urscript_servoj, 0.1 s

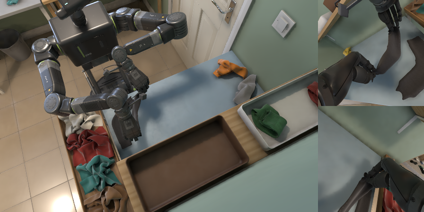R joints 96 8 -69 73 -134 92 -119, 638 5 135, 2 0 -100, 100 -8 2, 0, tips 15 40 125, 22 51 126, 5 49 126, -12 47 122, -28 49 109. L joints 119 35 -95 130 65 -101 109, 446 117 137, 13 4 -99, -95 -29 -14, 0, tips 15 -37 124, 22 -50 126, 4 -49 126, -13 -47 121, -27 -49 109. Torso joints 190. Base. Camera 919 7 1043, -36 16 -92, 46 89 -3
servoj([1.6799, 0.1351, -1.2088, 1.2717, -2.3335, 1.5999, -2.0710]) # right
rq_move(255) # right
set_thumb([0.015, 0.040, 0.125]) # right
set_index([0.022, 0.051, 0.126]) # right
set_middle([0.005, 0.049, 0.126]) # right
set_ring([-0.012, 0.047, 0.122]) # right
set_little([-0.028, 0.049, 0.109]) # right
servoj([2.0804, 0.6146, -1.6557, 2.2752, 1.1352, -1.7572, 1.8994]) # left
rq_move(255) # left
set_thumb([0.015, -0.037, 0.124]) # left
set_index([0.022, -0.050, 0.126]) # left
set_middle([0.004, -0.049, 0.126]) # left
set_ring([-0.013, -0.047, 0.121]) # left
set_little([-0.027, -0.049, 0.109]) # left
set_torso([0.190])
set_base([0.000, 0.000, 0.0000])

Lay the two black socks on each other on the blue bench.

servoj([1.6795, 0.1320, -1.2095, 1.2627, -2.3339, 1.5959, -2.0746]) # right
set_thumb([0.019, 0.072, 0.109]) # right
set_index([0.019, 0.031, 0.117]) # right
set_middle([0.005, 0.040, 0.121]) # right
set_little([-0.027, 0.050, 0.109]) # right
servoj([2.0783, 0.6159, -1.6576, 2.2706, 1.1327, -1.7531, 1.8945]) # left
set_thumb([0.019, -0.068, 0.110]) # left
set_index([0.019, -0.031, 0.116]) # left
set_middle([0.005, -0.040, 0.121]) # left
set_ring([-0.013, -0.048, 0.121]) # left
set_little([-0.028, -0.049, 0.109]) # left
set_base([-0.033, -0.032, -0.0124])
